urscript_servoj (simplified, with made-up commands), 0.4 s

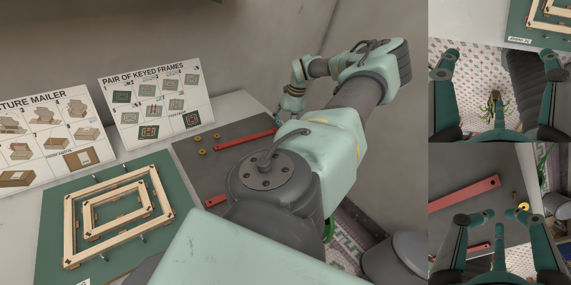R joints 67 115 -103 69 -87 74 -70, 57 -778 94, 0 1 -100, -100 6 0, 23, tips 0 -19 147, 17 10 146, -17 10 147. L joints 108 27 -94 107 -108 109 -45, 444 85 279, 0 0 -100, 0 -100 0, 142, tips 0 82 147, 71 -41 147, -71 -41 147. Torso joints 440. Base. Head -65 44. Camera 58 -78 619, 30 -65 -70, -91 -42 0
right: servoj([1.1721, 2.0021, -1.7938, 1.2058, -1.5254, 1.2971, -1.2157])
right: rq_move(214)
right: set_thumb([0.000, -0.019, 0.147])
right: set_index([0.017, 0.010, 0.146])
right: set_middle([-0.017, 0.010, 0.147])
left: servoj([1.8908, 0.4712, -1.6373, 1.8703, -1.8856, 1.8996, -0.7917])
left: rq_move(0)
left: set_thumb([0.000, 0.082, 0.147])
left: set_index([0.071, -0.041, 0.147])
left: set_middle([-0.071, -0.041, 0.147])
set_torso([0.440])
set_base([0.000, 0.000, 0.0000])
set_head([-1.1414, 0.7717])

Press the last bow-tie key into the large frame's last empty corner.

right: servoj([1.3096, 1.9041, -2.0211, 0.9219, -1.3899, 1.2917, -1.5409])
right: set_thumb([0.000, -0.020, 0.146])
right: set_index([0.016, 0.010, 0.146])
right: set_middle([-0.016, 0.010, 0.146])
left: servoj([1.8902, 0.4724, -1.6377, 1.8710, -1.8861, 1.8990, -0.7919])
set_base([0.000, 0.000, -0.0003])
